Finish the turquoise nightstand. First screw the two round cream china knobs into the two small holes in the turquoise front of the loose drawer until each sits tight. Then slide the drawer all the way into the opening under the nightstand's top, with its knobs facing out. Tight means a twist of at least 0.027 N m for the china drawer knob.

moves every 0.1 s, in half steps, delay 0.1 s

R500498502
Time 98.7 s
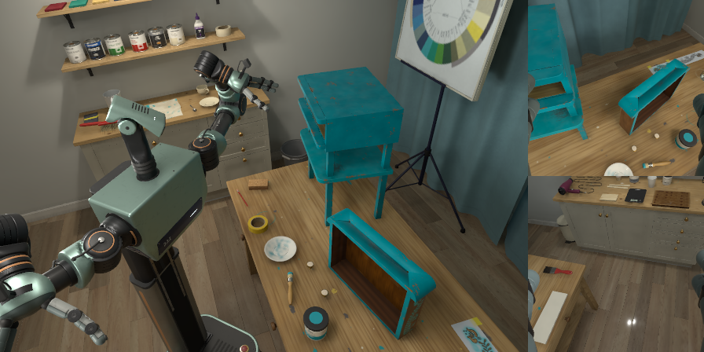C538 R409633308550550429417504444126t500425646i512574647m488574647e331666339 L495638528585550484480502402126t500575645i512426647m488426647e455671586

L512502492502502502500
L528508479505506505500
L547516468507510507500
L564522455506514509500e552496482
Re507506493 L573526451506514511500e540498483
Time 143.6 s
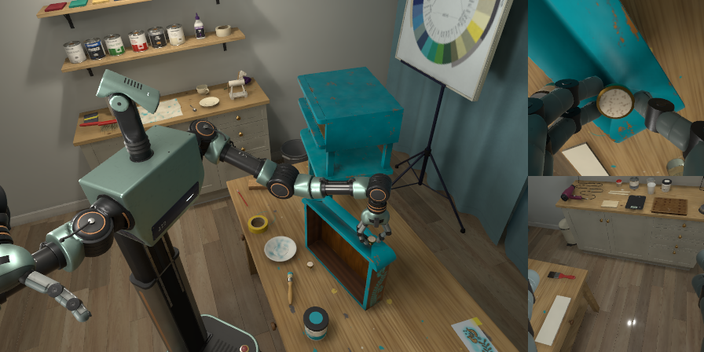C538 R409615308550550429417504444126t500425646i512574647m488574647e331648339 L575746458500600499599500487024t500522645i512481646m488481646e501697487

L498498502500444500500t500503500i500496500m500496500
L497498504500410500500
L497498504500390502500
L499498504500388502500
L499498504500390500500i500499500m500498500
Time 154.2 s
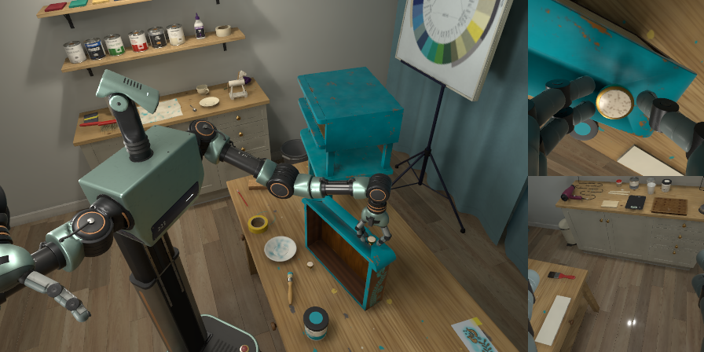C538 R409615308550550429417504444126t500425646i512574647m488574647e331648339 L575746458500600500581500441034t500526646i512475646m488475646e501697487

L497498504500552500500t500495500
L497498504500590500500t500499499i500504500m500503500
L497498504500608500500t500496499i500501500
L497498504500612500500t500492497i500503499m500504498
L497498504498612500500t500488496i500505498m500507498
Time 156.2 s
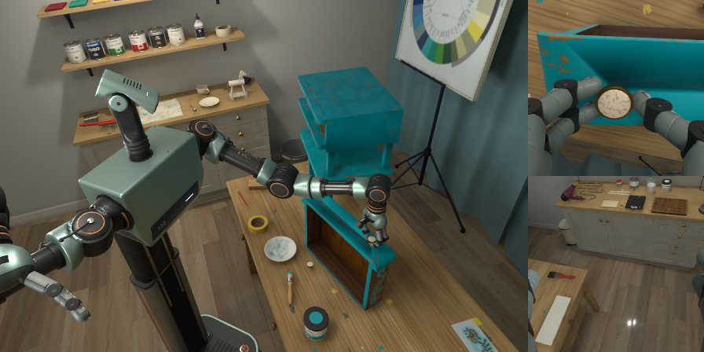C538 R409615308550550429417504444126t500425646i512574647m488574647e331648339 L575746458500600500459500591023t500521645i512481646m488480646e501697487

L500498500500612498500
L498496500500614498500
L498496500500616500500
L498498500500616500500
L498498500498614500500
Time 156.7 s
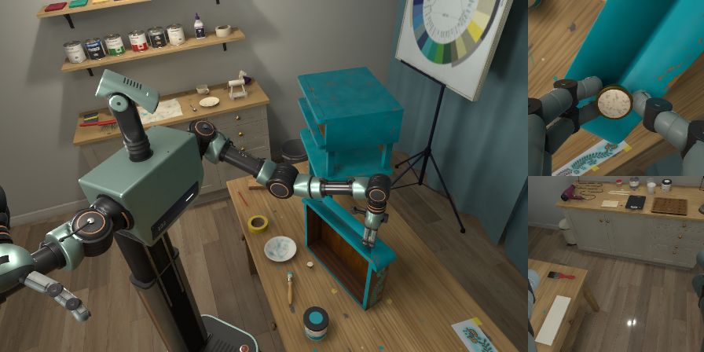C538 R409615308550550429417504444126t500425646i512574647m488574647e331648339 L575746458500600500557500582023t500521645i512481646m488480646e501697487

L496496501498614500500
L496496501500612498500
L496498501500608498500
L496498501500568500500
L497496504500526500500
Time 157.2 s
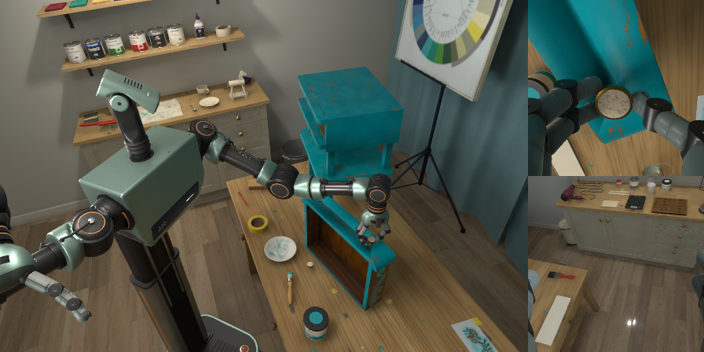C538 R409615308550550429417504444126t500425646i512574647m488574647e331648339 L575746458500600500600500495023t500521645i512481646m488480646e501697487

hold
hold
L496498501500496500500t500493498m500505499
L496498501500492500500t500498500i500501500m500502500
L495496503500488500500t500501500i500499500m500499500
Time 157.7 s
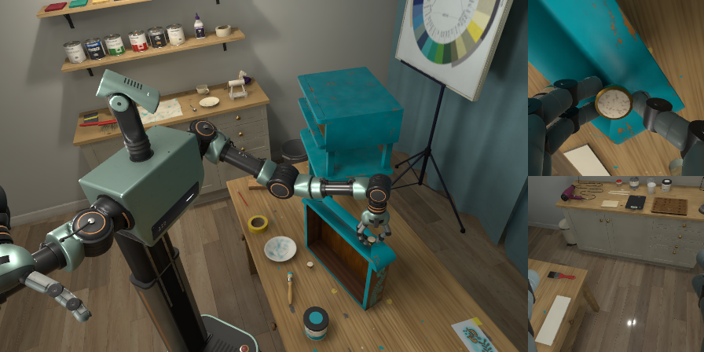C538 R409615308550550429417504444126t500425646i512574647m488574647e331648339 L575746458500600500599500485023t500521645i512481646m488480646e501697487

L497498504498478500500t500502500i500498500m500498500
L498498502498444500500t500503500i500496500m500496500
L498498502500408500500i500496500m500496500
L497498504500392502500i500498500m500498500
L497498504500388502500t500502499i500498500m500499500
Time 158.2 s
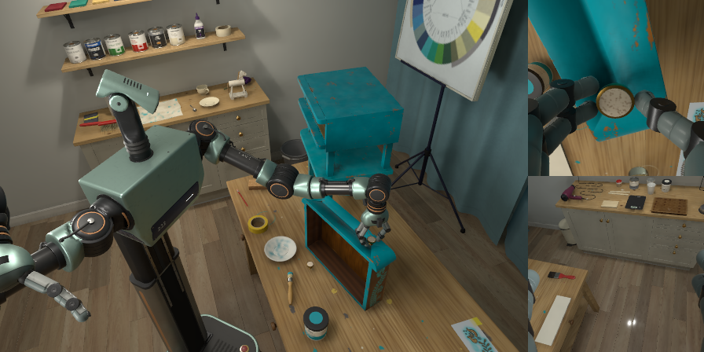C538 R409615308550550429417504444126t500425646i512574647m488574647e331648339 L575746458500600500597500525030t500524646i512477646m488477646e501697487

L499498504500388500500m500499500
L500498502500390500500t500501500
L497498504500388500500m500499500
L497498504500388500500
L497500504500386500500i500499501
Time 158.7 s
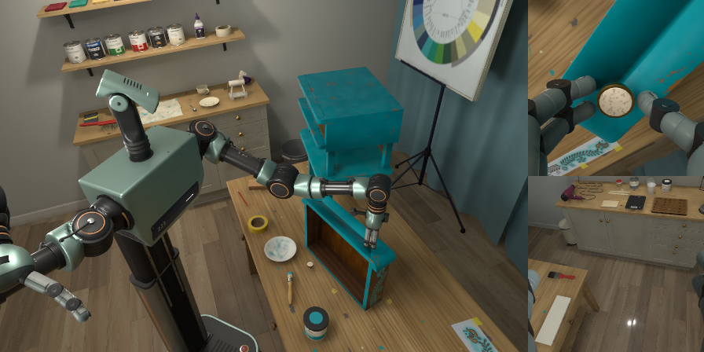C538 R409615308550550429417504444126t500425646i512574647m488574647e331648339 L575746458500600500530500595034t500526645i512475646m488475646e501697487

L498498502498386500500
L498498502498388500500
L499498504500388502500
L499498504500386502500
L497498504500390500500
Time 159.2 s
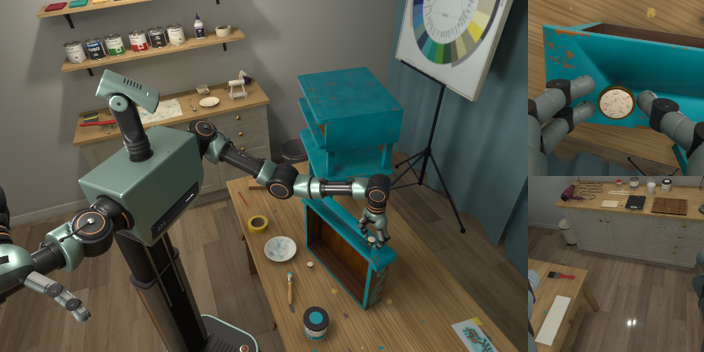C538 R409615308550550429417504444126t500425646i512574647m488574647e331648339 L575746458500600500433500575034t500526646i512474647m488475646e501697487

L497498504500388500500
L497498504500388500500
L497498504500386500500
L497498504500386500500
L500498502498386500500
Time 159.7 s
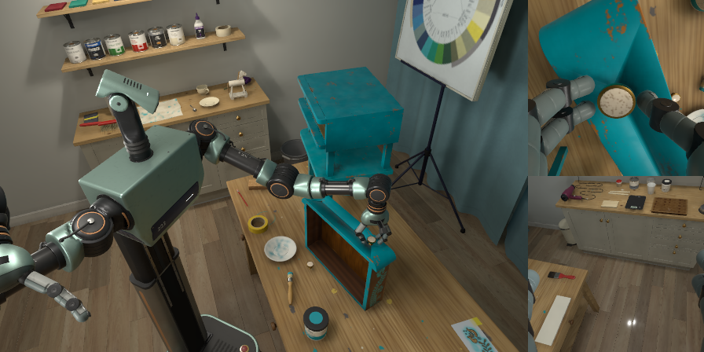C538 R409615308550550429417504444126t500425646i512574647m488574647e331648339 L575746458500600500401500484034t500526646i512474647m488475646e501697487

L500498502498386500500
L497498504500388500500
L497498504500388502500
L498498502500390502500
L498498502500388500500
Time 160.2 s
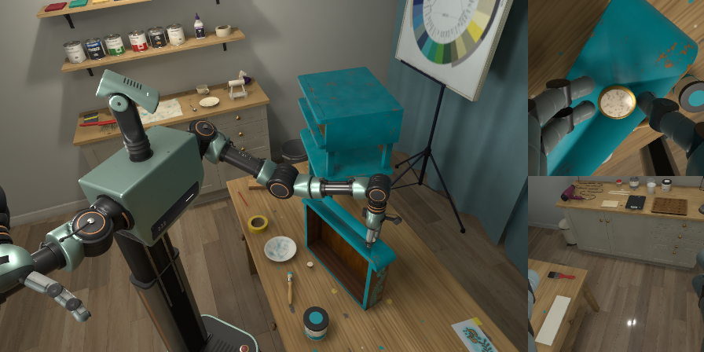C538 R409615308550550429417504444126t500425646i512574647m488574647e331648339 L575746458500600500463500407034t500526646i512474647m488475646e501697487

L498498502500390500500
L497500504500386500500
L499498504500388500500
L497498504500396500500
L497498504500432500500
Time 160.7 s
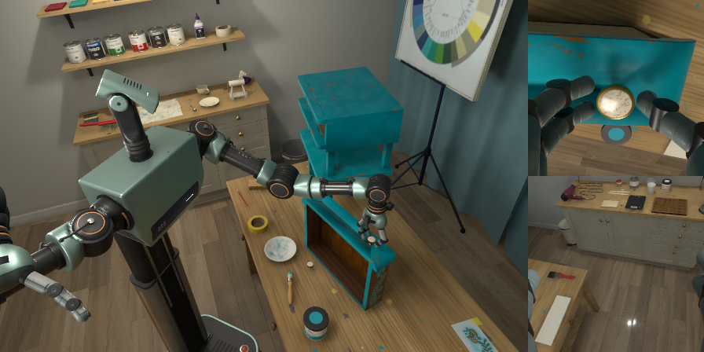C538 R409615308550550429417504444126t500425646i512574647m488574647e331648339 L575746458500600500560500420034t500526646i512474647m488475646e501697487

hold
hold
hold
L500498502500504500500t500495500i500506500m500505500
L500498502500516500500
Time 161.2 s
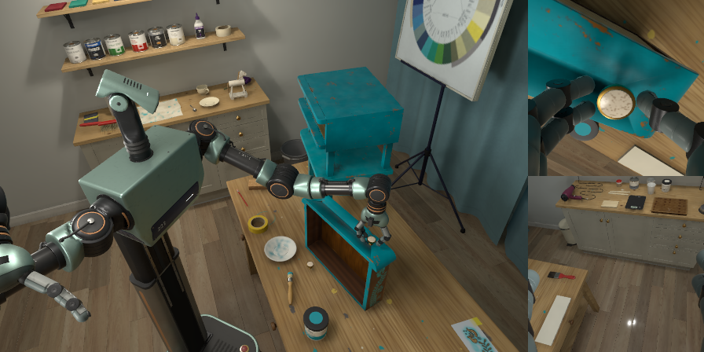C538 R409615308550550429417504444126t500425646i512574647m488574647e331648339 L575746458500600500581500441034t500526646i512474647m488475646e501697487

L497498504500552500500t500495500i500506500m500505500
L497498504500590500500t500497499i500502499m500501500
L497498504500610500500t500494498i500503498m500503499
L497498504498612500500t500491497i500506498m500505498
L497498504498612500500t500491497m500506498
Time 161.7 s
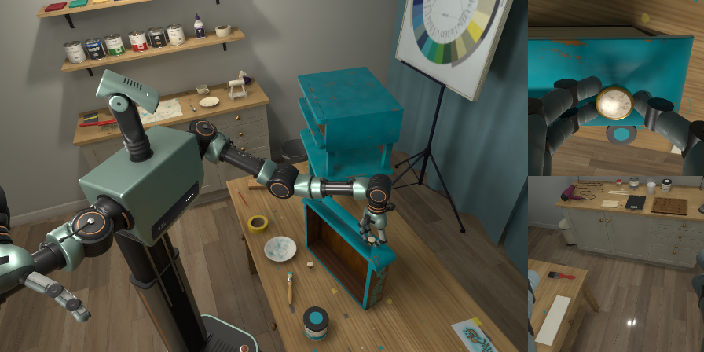C538 R409615308550550429417504444126t500425646i512574647m488574647e331648339 L575746458500600500537500407025t500522646i512480646m488479646e501697487

L497496506500614498500t500491497i500506498m500506498
L497496506500614498500
L497498504500614500500t500490496i500506498m500507498
L499496504500614500500t500490497
L499496506500612500500
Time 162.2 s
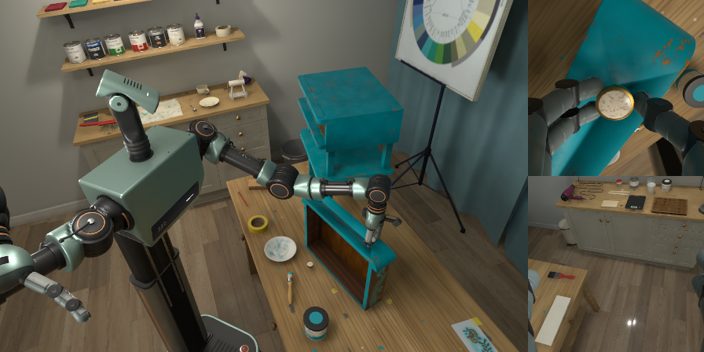C538 R409615308550550429417504444126t500425646i512574647m488574647e331648340 L575747458500600500439500421022t500521645i512482646m488481646e501697487

L499496506498614498500
L497496504498612500500
L497496504500612500500
L498496502500612498500
L500496502500612498500t500491497i500505499m500506499
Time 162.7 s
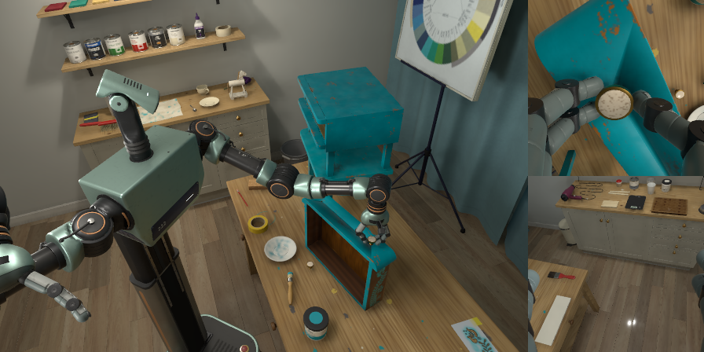C538 R409615308550550429417504444126t500425646i512574647m488574647e331648339 L575746458500600500401500512022t500521645i512482646m488481646e501697487

L500496502500612500500m500505499
L500496502500614500500
L498498502498614500500t500492497
L498498502498616500500t500493498i500504499
L500498502500614498500m500504499
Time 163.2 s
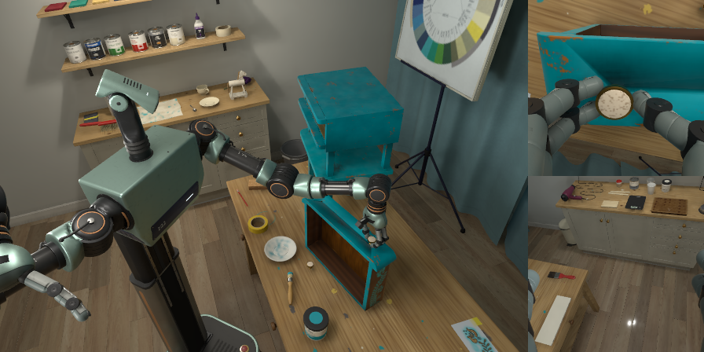C538 R409615308550550429417504444126t500425646i512574647m488574647e331648339 L575746458500600500459500591023t500521645i512481646m488480646e501697487

L500496502500614498500t500494498
L498496500500612500500
L498498500500614500500i500503499
L498498502500614500500t500494498m500503499
L498498502500614500500
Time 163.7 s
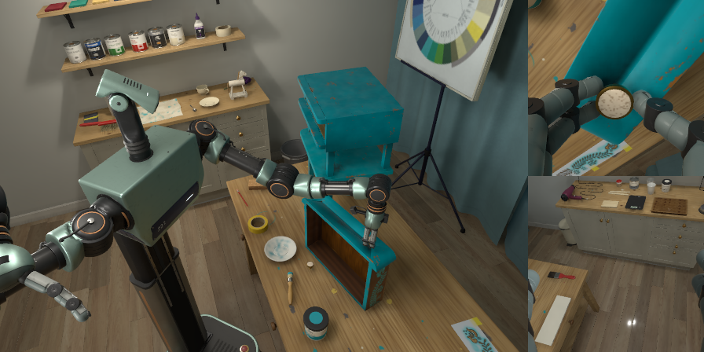C538 R409615308550550429417504444126t500425646i512574647m488574647e331648339 L575746458500600500557500582023t500521645i512481646m488480646e501697487

L498496502500614500500
L498496502498614500500
L496498501498608500500
L496498501500566498500
L496496501500526498500i500504498m500505498
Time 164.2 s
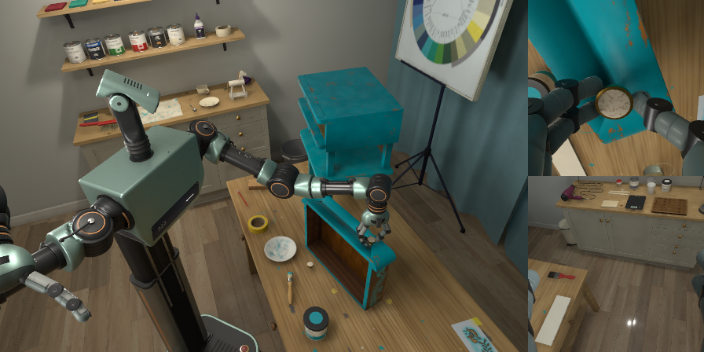C538 R409615308550550429417504444126t500425646i512574647m488574647e331648339 L575747458500600500600500495023t500521645i512481646m488480646e501697487

L496496501500504500500
hold
Lt500492498i500505499
Lt500494498i500504499m500504499
L497496504500496500500t500498500i500501500m500501500
L497496504500492500500t500501500i500499500m500499500
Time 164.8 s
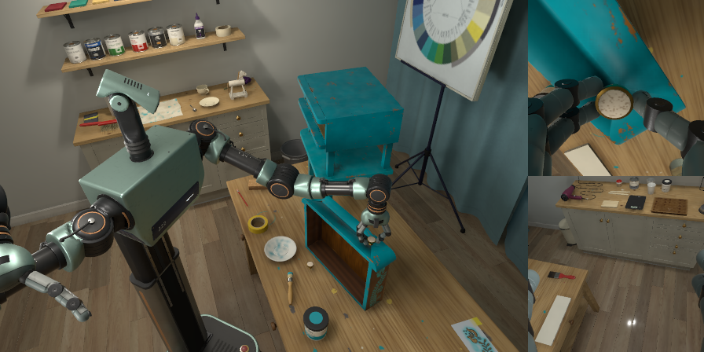C538 R409615308550550429417504444126t500425646i512574647m488574647e331648339 L575747458500600500599500484023t500521645i512481646m488480646e501697487

L498496502500488500500t500502500i500498500m500498500
L498498502500478500500t500503500i500496500m500497500
L498498502500444500500t500503500m500497500
L497498504500408500500i500497500
L497498504500390500500t500502500i500498500m500498500
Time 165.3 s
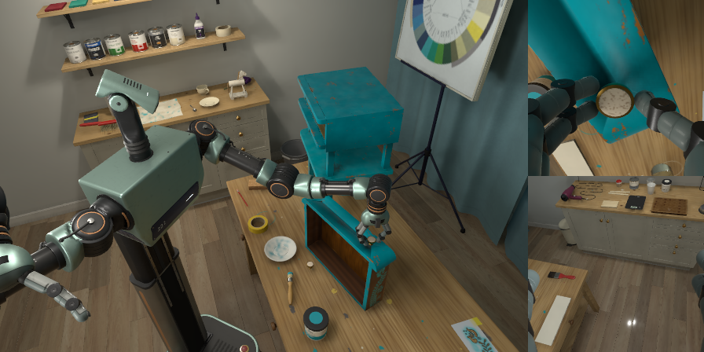C538 R409615308550550429417504444126t500425646i512574647m488574647e331648339 L575746458500600500600500506030t500525646i512478646m488477646e501697487

L497500504500390500500i500498500
L497500504500388500500
L497498504498390500500m500499500
L497498504498388500500
L499498504500388502500
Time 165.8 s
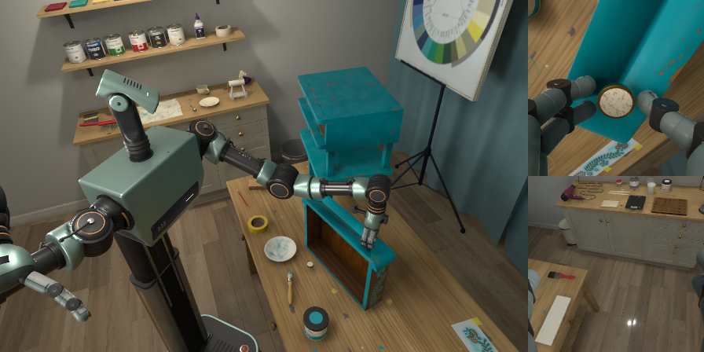C538 R409615308550550429417504444126t500425646i512574647m488574647e331648339 L575746458500600500548500588034t500526646i512475646m488475646e501697487

L499498504500386502500
L500498502500388500500
L497500504500386500500
L498498502500386500500
L497498504500390500500
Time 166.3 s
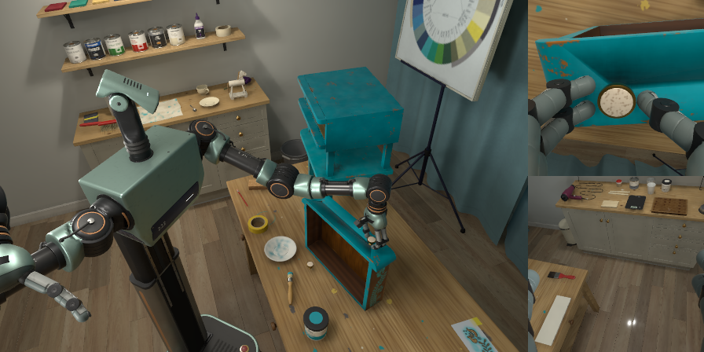C538 R409615308550550429417504444126t500425646i512574647m488574647e331648339 L575746458500600500450500587034t500526646i512475646m488475647e501697487

L497498504500390500500
L497498504498386500500
L497498504498386500500
L497498504500388502500
L500498502500388502500
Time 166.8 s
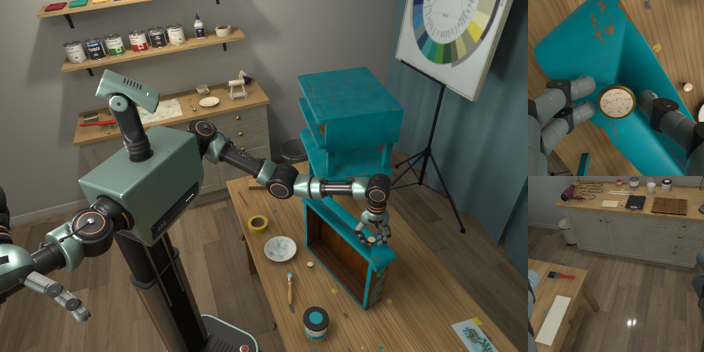C538 R409615308550550429417504444126t500425646i512574647m488574647e331648339 L575746458500600500400500503034t500526646i512475646m488475647e501697487

L500498502500388500500
L497498504500388500500
L497498504500386500500
L497498504500388500500
L498498502500386500500
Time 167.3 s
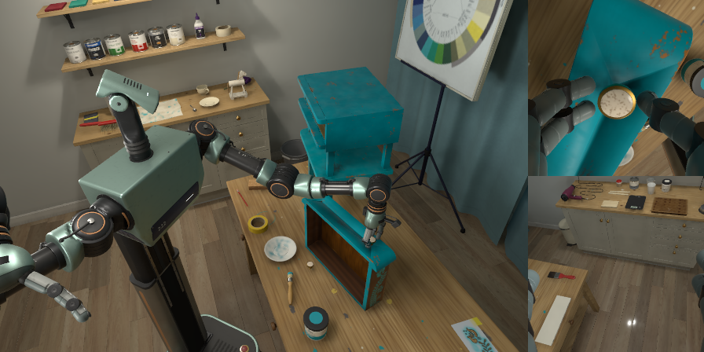C538 R409615308550550429417504444126t500425646i512574647m488574647e331648339 L575746458500600500445500417034t500526646i512475646m488475647e501697487

L498498502500388500500
L498498502500388500500
L497498504500386500500
L497498504500388500500
L499498504500396500500
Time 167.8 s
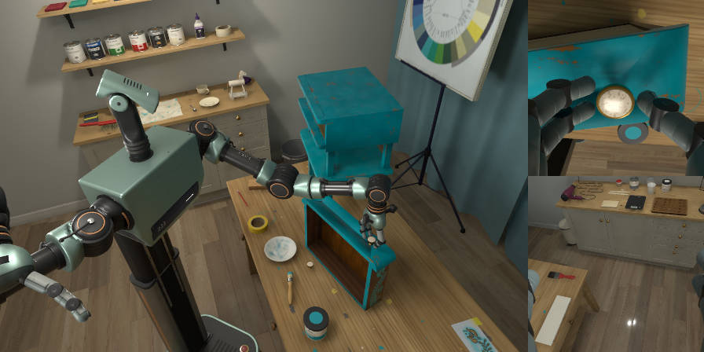C538 R409615308550550429417504444126t500425646i512574647m488574647e331648339 L575746458500600500543500410034t500526646i512475646m488475647e501697487

L499498504500432500500
L497498504500474500500
hold
hold
L500498502498504500500t500495499i500504500m500504500
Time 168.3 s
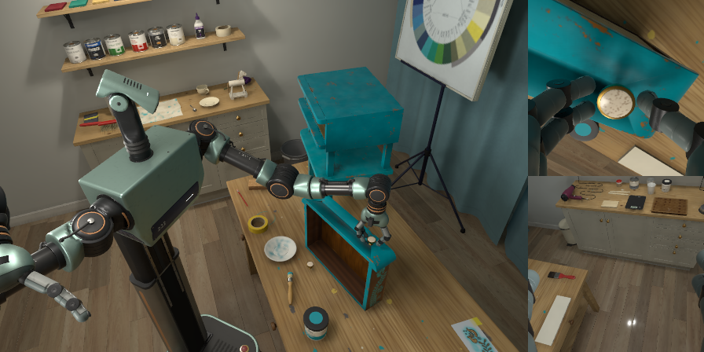C538 R409615308550550429417504444126t500425646i512574647m488574647e331648339 L575746458500600500581500441034t500526646i512475646m488475647e501697487

L500498502498516500500t500494499m500505500
L497498504500552500500i500505500m500505500
L497498504500590500500t500499500i500501500m500501500
L498498502500608500500t500496499i500502499m500502499
L497498504500612500500t500491497i500505498m500505498
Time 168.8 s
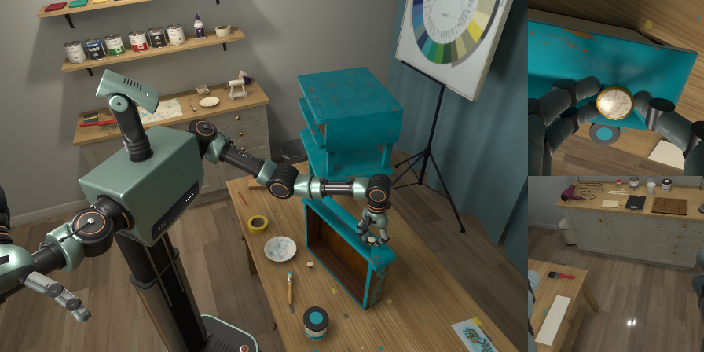C538 R409615308550550429417504444126t500425646i512574647m488574647e331648339 L575746458500600500555500416026t500523645i512479646m488479647e501697487

L495498503500614500500t500490497i500506498m500506498
L497498504500616498500t500489497i500506499m500507498
L497498506498612498500t500490497
L497498506498614500500i500506498m500507498
L499498506500612500500
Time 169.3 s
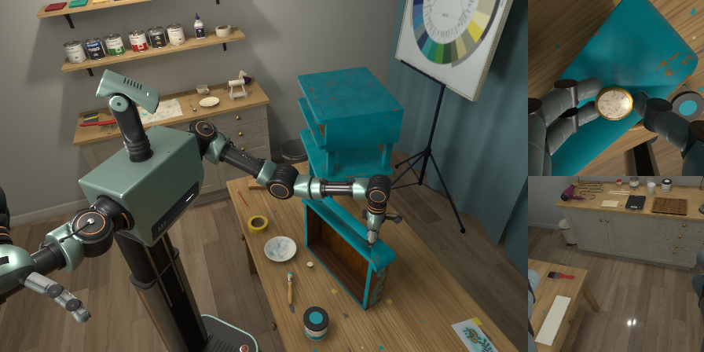C538 R409615308550550429417504444126t500425646i512574647m488574647e331648339 L575747458500600500457500410023t500520645i512481646m488480646e501697487

L499498506500612498500
L499498504500614498500
L499498504500612500500
L499496504500614500500
L499498504500612500500
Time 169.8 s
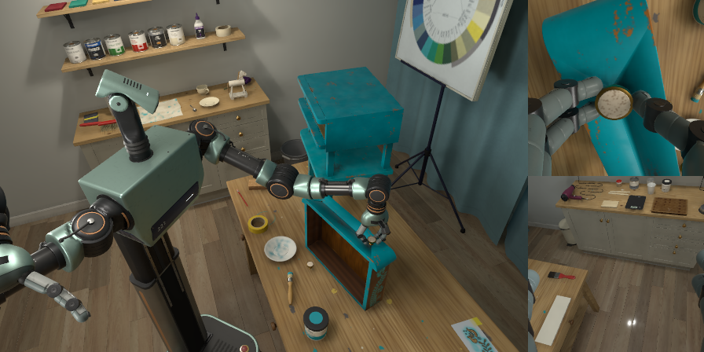C538 R409615308550550429417504444126t500425646i512574647m488574647e331648340 L575747458500600500400500491023t500520645i512481646m488480646e501697487

L499498504500612500500
L500498502500616500500
L500498502498614498500
L498498502498614498500
L498498502500612500500
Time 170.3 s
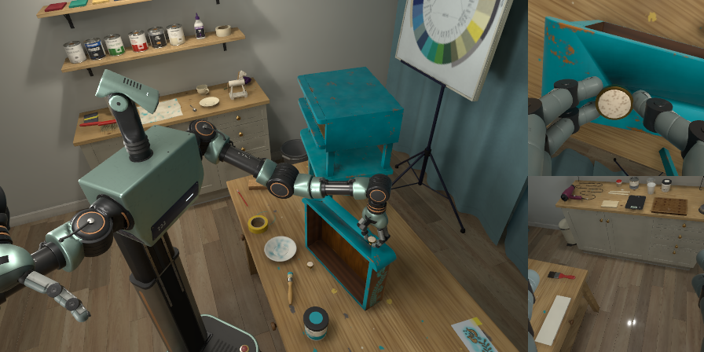C538 R409615308550550429417504444126t500425646i512574647m488574647e331648339 L575747458500600500441500581023t500521645i512481645m488480646e501697487

L500498500500612500500
L500498500500614500500
L500496502498612498500
L498496502498614498500
L498498500500614500500
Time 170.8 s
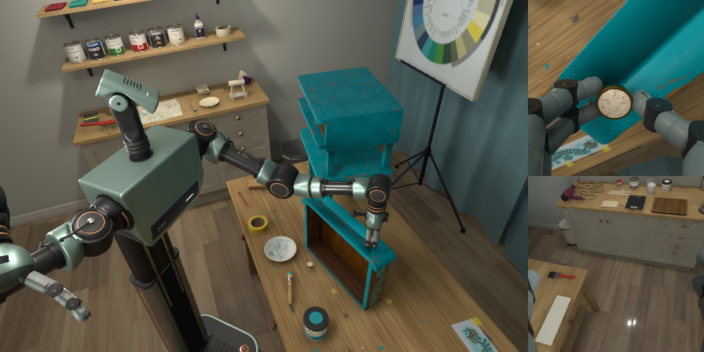C538 R409615308550550429417504444126t500425646i512574647m488574647e331648339 L575747458500600500539500592023t500521645i512481646m488480646e501697487

L498498500500614500500
L498498502500614500500
L498498502500614498500
L496498501500608500500
L496498501500566500500
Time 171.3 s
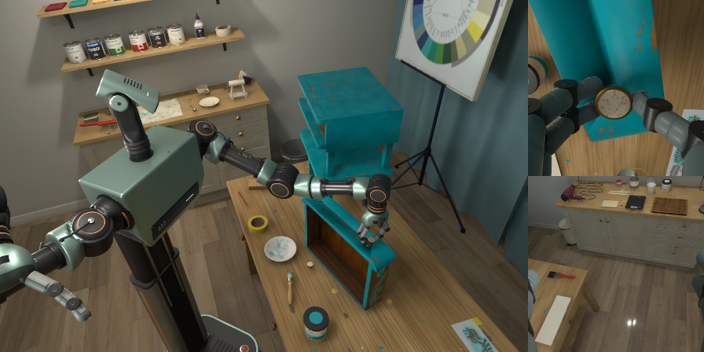C538 R409615308550550429417504444126t500425646i512574647m488574647e331648339 L575747458500600500599500513023t500521645i512481646m488480646e501697487

L498496502500524500500
hold
hold
L495498503
hold
